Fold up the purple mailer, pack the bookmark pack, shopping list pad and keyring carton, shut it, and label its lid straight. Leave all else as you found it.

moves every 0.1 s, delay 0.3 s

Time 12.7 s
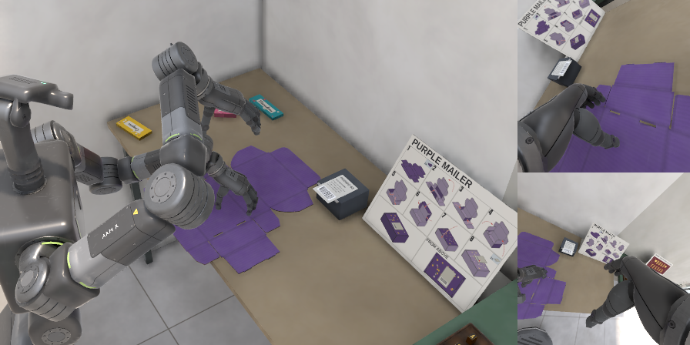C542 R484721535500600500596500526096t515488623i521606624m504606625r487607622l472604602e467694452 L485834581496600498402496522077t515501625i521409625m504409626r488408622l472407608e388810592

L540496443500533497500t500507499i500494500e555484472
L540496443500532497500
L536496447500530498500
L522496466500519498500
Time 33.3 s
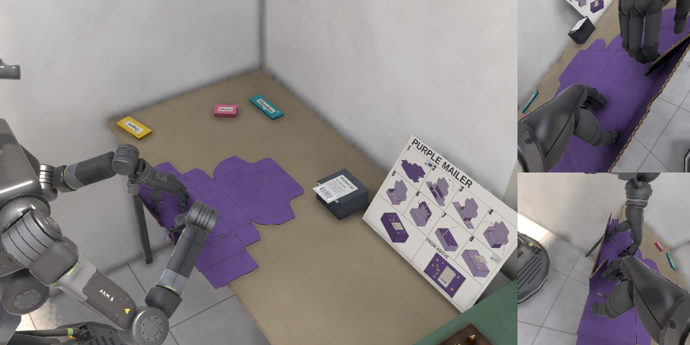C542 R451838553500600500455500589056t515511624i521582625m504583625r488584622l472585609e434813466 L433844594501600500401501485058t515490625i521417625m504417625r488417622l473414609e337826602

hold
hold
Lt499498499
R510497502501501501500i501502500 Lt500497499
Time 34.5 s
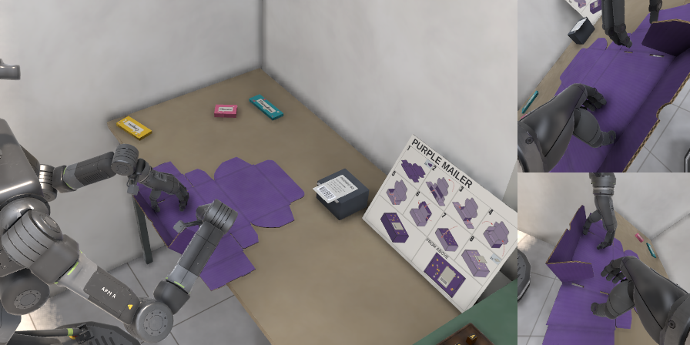C542 R464834557497600508469491595057t515511624i522584625m504583625r488584622l472585609e437812470 L432844594501600500401501486057t513489624i521417625m504418625r488417622l473414609e337826602

R533486495516507503500 L498506499504500495500
R532486496516506503500 L498506498506501492500t503499500m499495501
R532486496516506503500 L498506497506501490500
R526494498514505499500 L499506497506501490500t504498500
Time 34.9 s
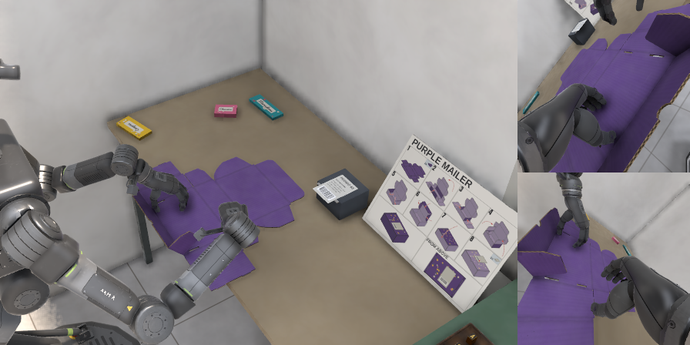C542 R480827557494595531481468593057t515511624i521583625m504583625r488584622l472585609e438811470 L433844594503600502401503486057t513490624i521417625m504419626r488417622l473414609e336826602

R515508503511503493500 L499506496506500490500
R505520507509501488500 L500506496507500490500m500494500
R502525508509500486500 L499506496507501490500
R503525508509500486500 L500505497505501492500
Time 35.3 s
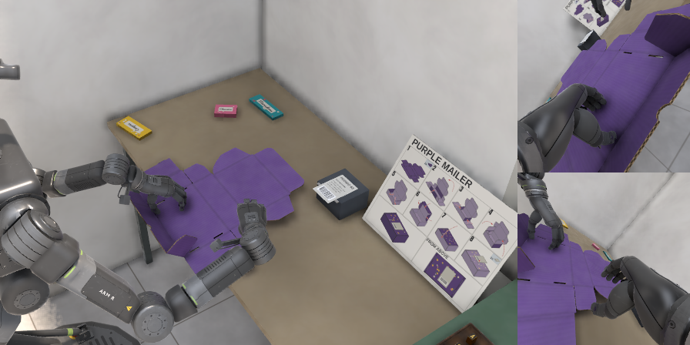C542 R492823556496586551487449585057t515511624i521583625m504583625r488584622l472585609e438810472 L433845593517598511402518488058t514490624i521417625m503418626r488417622l473414609e329828600

R503525508509500486500 Lm501497501
R500518511507500489500
R493508517503500494500
R488496517 Lm501499501
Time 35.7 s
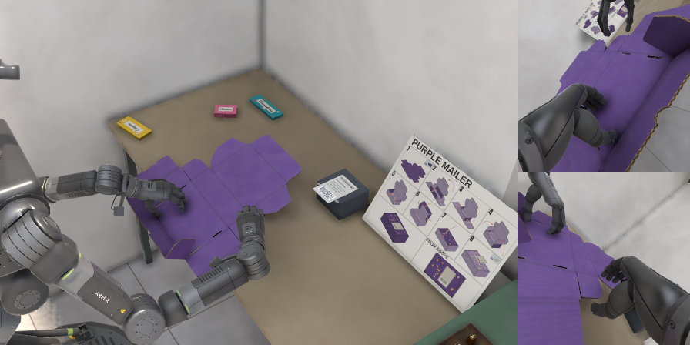C542 R494832560511578562477442578057t515511624i521583625m504583625r488584622l472585609e432816474 L433845592528594519405531491059t515490624i521417625m503415625r488417622l473414609e323829597

R487486513 L500504500t502497501
R489479508 Lm501500501
R489477506
R488477507
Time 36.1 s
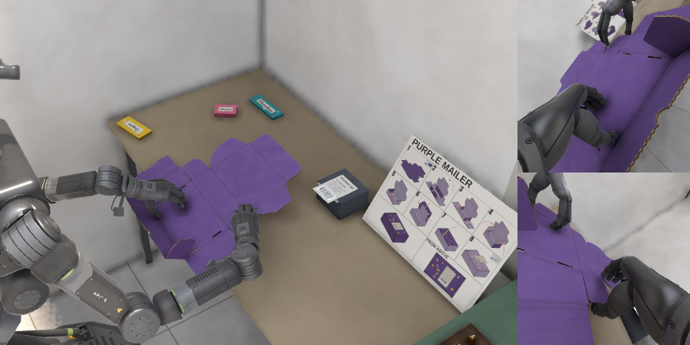C542 R491834566517574565473440575057t515511624i521583625m504583625r488584622l472585609e428819477 L433845592529594519405531491059t515490624i521417625m504415625r488417622l473414609e322830597

R487479510 Lm501501500
R489485514499500502500t502503500 L501504500498500503500
R495496516496500506500 L502503501496500507500t502497499
R500503517495500509500t502503500 L503503502494500509500m500502500
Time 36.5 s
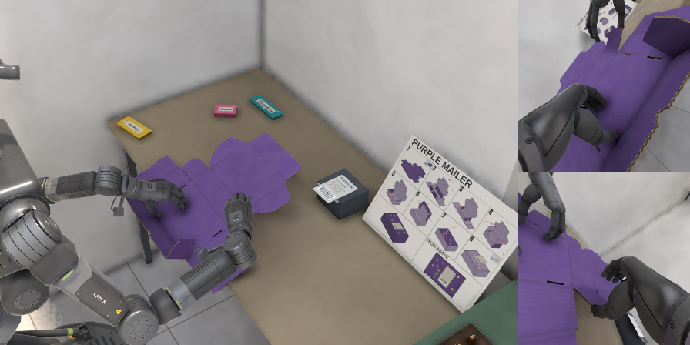C542 R487825568517574565473440576059t514509624i521583625m504583625r488584622l472585609e428819476 L433845592529594519405531491059t515489625i521417625m504415626r488417622l473414609e322830597

R502506517494500511500 L503503502493500511500
R501507517493500511500t501503500 L502503502493500511500m500503501
R501509517493500510500 L502503502493500511500t501497500
R501510517494500510500 L502503502493500511500
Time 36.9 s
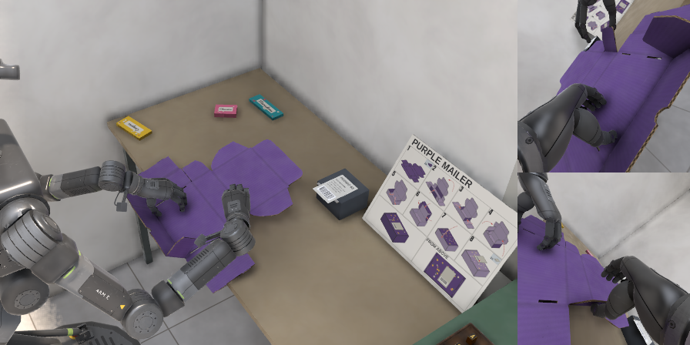C542 R484824574511579561478442579058t515510624i521583625m504583625r488584622l472585609e430818479 L433845592521597514403523489059t515490624i521417625m504415625r488417622l473414609e326829598

R501510517493500510500 L501504502492500512500
R498509518494501508500 L500504501494501510500m500503500
R492509520495501504500
R489511520496500501500t501502500 L498505500
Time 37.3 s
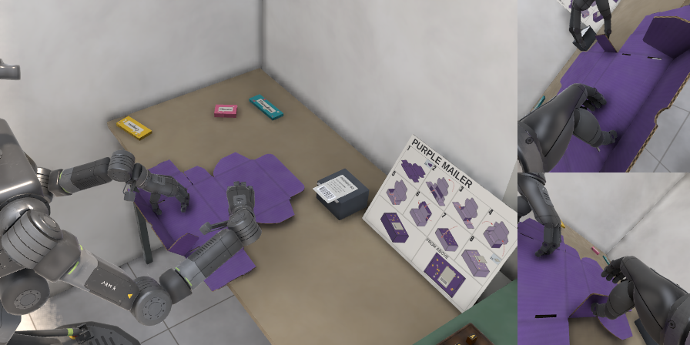C542 R484828580498585553486447584057t515511624i521583625m504583625r488584622l472585609e434814486 L434844593507600504401508487058t516489624i521417625m504416626r488417622l473414609e334827600

R488513519496500499500
R490517516496500499500e499499506 Lt500498500
R490521515496500499500e501498505 Lm500504500
R494517510497500499500t500501500 Lt499498501
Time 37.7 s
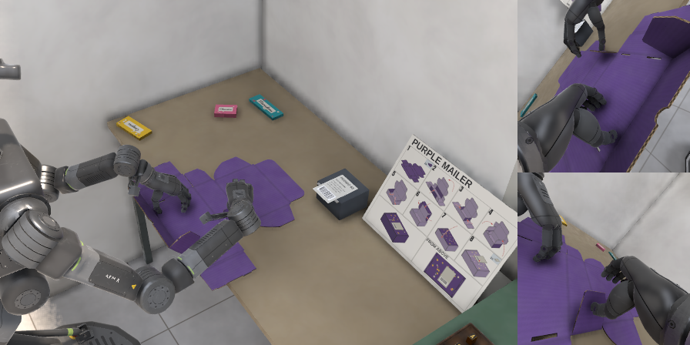C542 R482832587493588547489452587057t515511624i521583625m504583625r488584622l472585609e435812492 L434844593501600501401501488058t516489624i521417625m504416625r488417622l473414609e338826601

R496508505
Rt500499501
hold
Lt500501500
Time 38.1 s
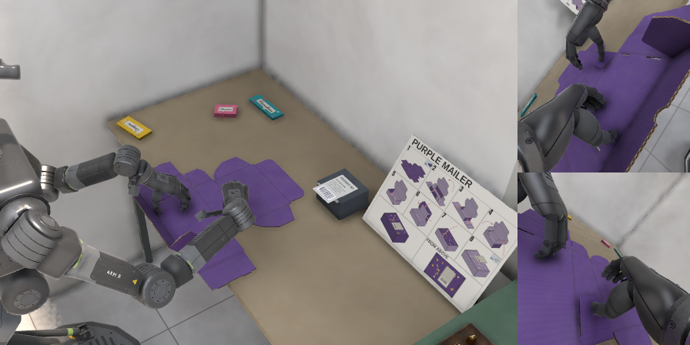C542 R478839593495591542488458590056t515512624i521583625m504583625r488584622l472585609e435811495 L434844593501600500401501488055t515488624i521417625m504419625r488417622l473414609e338826601

R498502500500501501500t502498500 Lm501500500
R488490492497503500500 Lt500502500m501499500
R477477483494507500500
R472474478491511501500t501498500 Lm500497501
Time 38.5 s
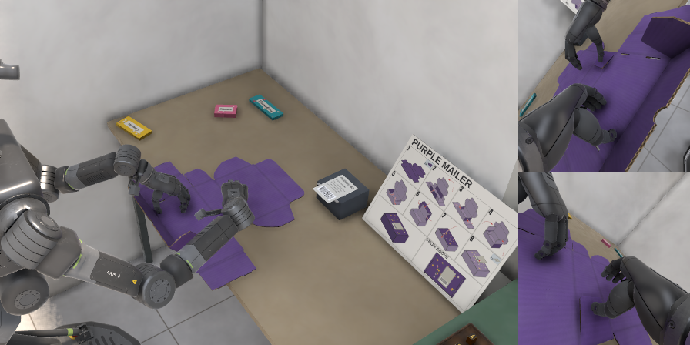C542 R478839593495591542488458590056t514512625i521583625m504583625r488584622l472585609e435811495 L434844593500600500401500488054t515487625i521417625m504419625r488417622l473414609e339826601

R472483478489515502500 L498504501500501500500
R474494482488518503500t499500500 L498498504500507501500t499502500m500496501
R475501484488521503500 L497492507500514501500
R476504485488522504500 L495487512500519500500
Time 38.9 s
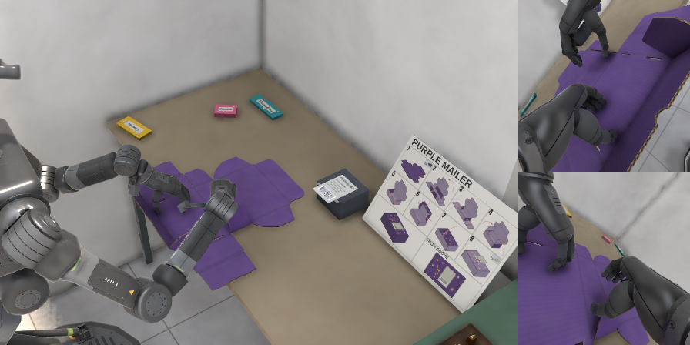C542 R471832587498594534497466594058t516511625i521583625m504583625r488584622l472585609e434815486 L434844593501600500401501488055t516488625i521418625m505420625r488417622l473414609e338826601

R475505485488522504500e481512503 L491485516500520499500m499500500
R476506484487522504500 L481489527499517497500
R477509484488521503500 L471494537498515496500t500500499
R479519486491515502500 L465497544498514495500
